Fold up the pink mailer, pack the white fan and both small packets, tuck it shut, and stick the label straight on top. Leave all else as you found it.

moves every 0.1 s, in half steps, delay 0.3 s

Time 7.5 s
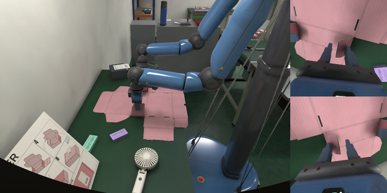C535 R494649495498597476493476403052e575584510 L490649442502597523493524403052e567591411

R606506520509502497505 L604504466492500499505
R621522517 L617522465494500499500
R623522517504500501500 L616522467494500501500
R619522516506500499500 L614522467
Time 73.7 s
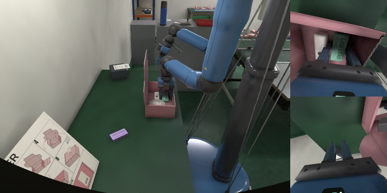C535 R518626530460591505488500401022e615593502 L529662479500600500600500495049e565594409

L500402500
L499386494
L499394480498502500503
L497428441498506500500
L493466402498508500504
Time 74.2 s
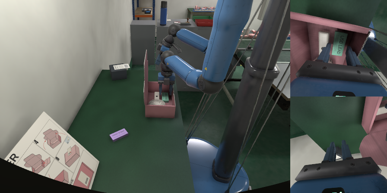C535 R518626530460591505488500401022e615593502 L529648479500600500600500494049e565594408

L491488385500510500500
L492496383500512500507
L491502385498514500500
L489504387498514500509
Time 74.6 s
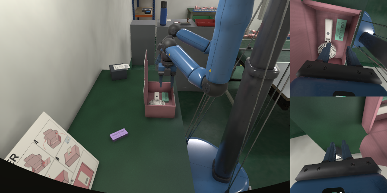C535 R518626530460591505488500401022e615593502 L527635465500600500599500490049e572593397

L485508388498516500500
L481510388498518500500
L475514387498520502500
L469518386498524502503
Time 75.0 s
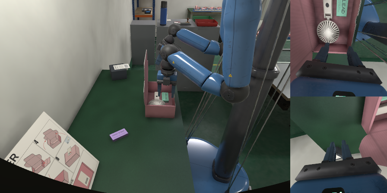C535 R518626530460591505488500401022e615593502 L524636437500600501597500478058e587590389

L458520390498526502500
L449522399498528500500
L435522409498530500500
L423522419498532502505
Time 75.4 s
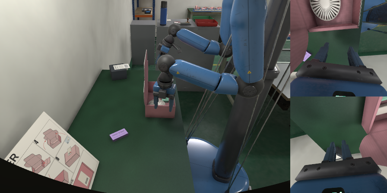C535 R518626530460591505488500401022e615593502 L517639413500600501592500461061e596589400

L411522436498534502500
L400522452498534500500
L390518477498536500500
L388514505498536502500
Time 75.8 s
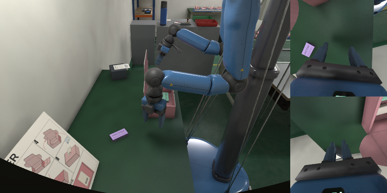C535 R518626530460591505488500401022e615593502 L501644396500600501580500440066e580593406

L391512536498534502500
L407510554500530500500
L445504540500518500500
L482500513
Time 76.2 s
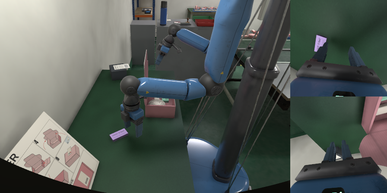C535 R518626530460591505488501401022e615593502 L480648395500600500564500423066e556593404

hold
hold
hold
hold
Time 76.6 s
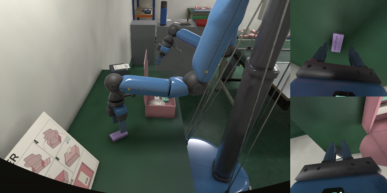C535 R517626530460592505488500401022e615593502 L469649402501600499555499416066e549592404

L492530501502498502500
L484558500
L488564500
L494554499
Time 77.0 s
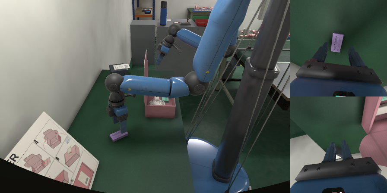C535 R518626530460591505488500401022e615593502 L469652401500600500556500417066e549592404

L500532500
hold
hold
L500498500500500500467
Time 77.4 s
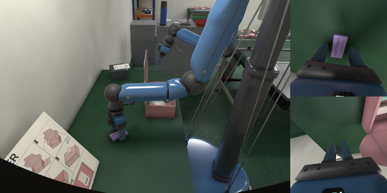C535 R518626530460592505488500401022e615593502 L467663401500600500556500417066e546591404

hold
hold
hold
hold
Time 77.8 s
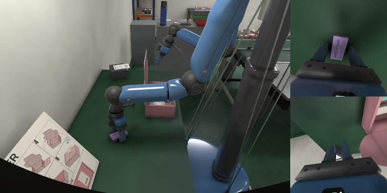C535 R518626530460591505488500401022e615593502 L467663401500600500556500417065e546591404

hold
hold
L502500500500500500492
hold
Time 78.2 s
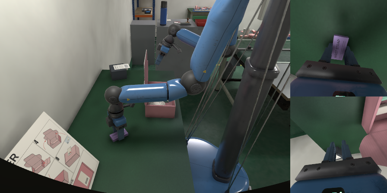C535 R518626530460591505488500401022e615593502 L467663401500600500556500417038e546591404

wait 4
L507454497500502500500
L520412491500504500500
L550414479500512500500
L582438470500522500500
L601456475500530500500
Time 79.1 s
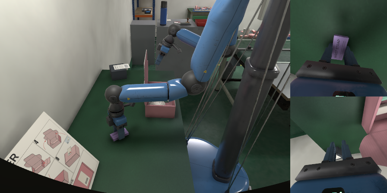C535 R518626530460592505488500401022e615593502 L469654401499600500555501416038e550592404

L609466487498534498500
L612472507498542498500
L609476527500550500500
L600478548500558500500
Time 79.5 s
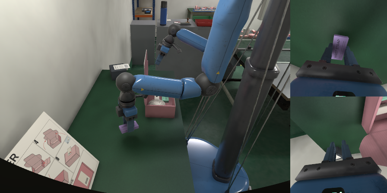C535 R518626530460591505488500401022e615593502 L489643396499600500536501407038e569594405

L587480568498562500500
L572480584500566498500
L556482596500568498500
L540484605502566498500
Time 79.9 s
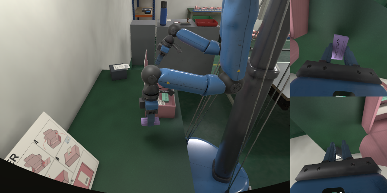C535 R518626530460591505488500401022e615593502 L511638406499600499495499400038e591590404

L530486610502566498500
L521488613502566498500
L516490616502566500500
L514494618502566500500
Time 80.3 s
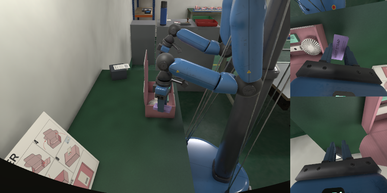C535 R518626530460591505488500401022e615593502 L520634425499600499453499412038e591589392

L512498617500566498500
L512504617500566498500
L512508617502568498500
L514514616502568500500
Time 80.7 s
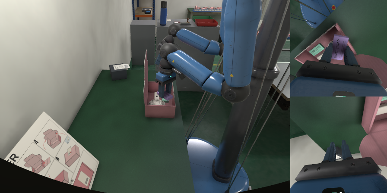C535 R518626530460591505488501401022e615593502 L524633449499600500416499445038e576593394

L516516608500564500500
L512510567500540500500
L504502525502514500500
hold
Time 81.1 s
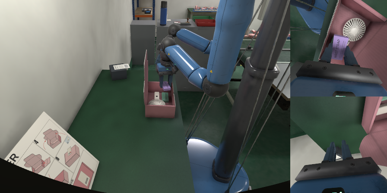C535 R518626530460592505488501401022e615593502 L527635474499600500400499493038e565594408

hold
hold
hold
L502534502500502498500
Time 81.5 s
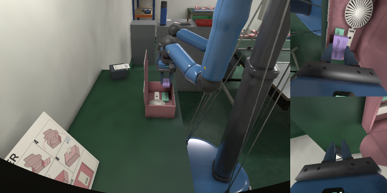C535 R518626530460591505488500401022e615593502 L529636480499600500400499505038e564593410

L502570500
L502584498
L502578500500500500500
L502560500
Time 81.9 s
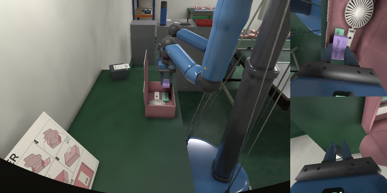C535 R518626530460591505488500401022e615593502 L529641480500600500400500505038e565594409

L500538500
L500518500
hold
hold
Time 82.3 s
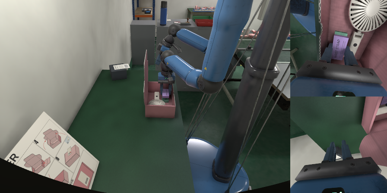C535 R518626530460591505488500401022e615593502 L529656480500600500400500505038e565594409

hold
L500500498500500500511
hold
hold
hold
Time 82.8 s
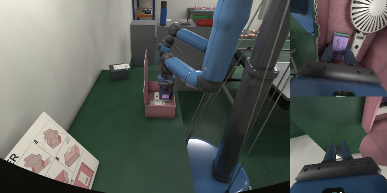C535 R518626530460591505488500401022e615593502 L529658480500600500400500505038e565594409

hold
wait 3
L500456502
L500414502
L500400500
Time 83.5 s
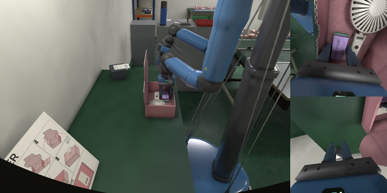C535 R518626530460591505488500401022e615593502 L529658480500600500400500505049e565594409

L500406498
L500442500
L500480500
hold
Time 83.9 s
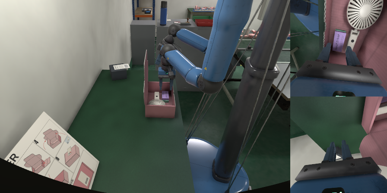C535 R518626530460591505488500401022e615593502 L529638480500600500400500505049e564593409

hold
hold
B495498504
B485494511
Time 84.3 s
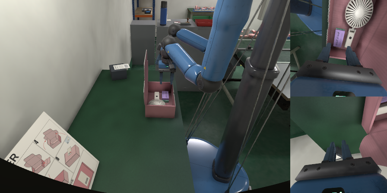C535 R518626530460591505488500401022e615593502 L529636480500600500400500505049e564593410

B475489518
B466485524
B458481529
B452479533
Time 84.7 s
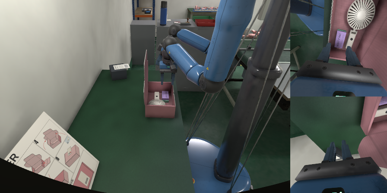C535 R522627527460592504492501400022e619593503 L535636477501600500400501501049e572593409

B450477536
B449477537
B451478536
L498500502 B454479534
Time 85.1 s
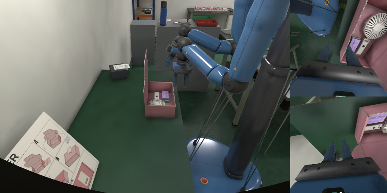C535 R539626521460591499503501400022e636593507 L557636473500600500400500491049e598593409

B459481530
B466485525
B475489518
B485494511
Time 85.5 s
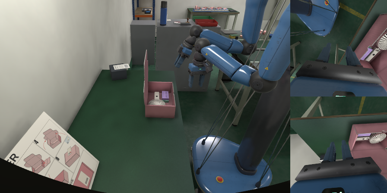C535 R553626517460591495513500401022e652593513 L576636471500600500402500481049e624593411

hold
hold
hold
hold
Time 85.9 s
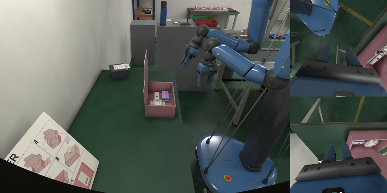C535 R557626516460591494515500401022e658593515 L581636471500600500402500479049e634593413

hold
hold
hold
hold
